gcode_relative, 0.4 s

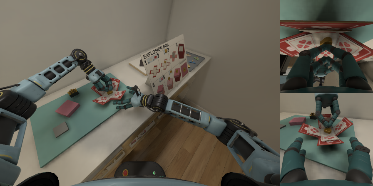R 470 96 854, 42 85 -33, 89 -45 -1, 112, tips 19 -67 131, 19 66 131, -19 67 131, -19 -67 131. L 527 192 863, -20 -54 -82, 94 -35 0, 0, tips 19 4 130, 19 -5 130, -19 -5 130, -19 5 130. Base. Camera 130 0 1280, 66 0 -75, 0 -100 0

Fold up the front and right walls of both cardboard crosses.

T1 G91 G1 X-17.0 Y4.5 Z4.7 A-11.1 B5.7 C-8.0 S111.7
T1 M100 (thumb) 0.0 1.0 0.0
T1 M100 (middle) 0.0 -1.0 0.0
T1 M100 (ring) 0.0 0.9 -0.1
